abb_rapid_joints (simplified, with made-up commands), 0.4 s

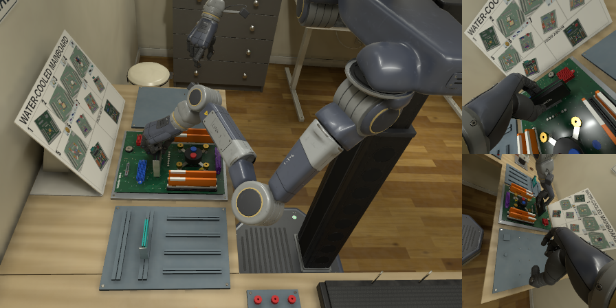R joints 90 90 -101 106 118 -55 -57, 384 -306 162, 0 0 -100, 50 87 0, 32, tips 15 15 109, 16 80 109, 6 44 74, -10 40 66, -21 39 60. L joints 19 45 -79 92 9 -81 64, 513 9 65, 5 -1 -100, -100 0 -5, 9, tips 15 -34 124, 24 -58 125, 6 -58 125, -10 -43 56, -22 -42 51. Torso joints 608. Base. Camera 424 746 825, -12 -69 -72, -99 6 10
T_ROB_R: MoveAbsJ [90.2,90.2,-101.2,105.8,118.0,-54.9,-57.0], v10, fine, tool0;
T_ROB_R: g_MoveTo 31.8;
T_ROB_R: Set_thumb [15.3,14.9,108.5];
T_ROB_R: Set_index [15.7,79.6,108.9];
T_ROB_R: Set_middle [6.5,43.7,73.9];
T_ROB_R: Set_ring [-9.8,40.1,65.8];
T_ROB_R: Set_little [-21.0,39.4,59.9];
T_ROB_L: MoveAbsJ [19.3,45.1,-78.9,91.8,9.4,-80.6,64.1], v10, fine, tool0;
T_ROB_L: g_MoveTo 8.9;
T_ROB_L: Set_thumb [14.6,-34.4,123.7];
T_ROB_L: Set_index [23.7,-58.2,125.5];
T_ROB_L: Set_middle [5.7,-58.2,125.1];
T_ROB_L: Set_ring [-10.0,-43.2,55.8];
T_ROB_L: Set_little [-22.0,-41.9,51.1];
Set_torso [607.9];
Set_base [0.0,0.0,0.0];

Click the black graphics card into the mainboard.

T_ROB_R: g_MoveTo 32.0;
T_ROB_R: Set_thumb [15.3,14.7,108.6];
T_ROB_R: Set_index [15.7,79.8,108.9];
T_ROB_R: Set_middle [6.5,43.7,74.0];
T_ROB_R: Set_ring [-10.0,40.2,65.8];
T_ROB_R: Set_little [-20.7,39.4,60.0];
T_ROB_L: MoveAbsJ [19.4,44.6,-79.2,91.3,9.0,-79.8,64.3], v20, fine, tool0;
T_ROB_L: g_MoveTo 0.0;
T_ROB_L: Set_thumb [22.6,-85.5,88.7];
T_ROB_L: Set_index [18.0,-28.5,109.4];
T_ROB_L: Set_middle [4.7,-31.7,108.1];
T_ROB_L: Set_ring [-10.1,-43.5,55.4];
T_ROB_L: Set_little [-21.7,-41.9,51.1];
Set_base [0.1,0.1,0.0];
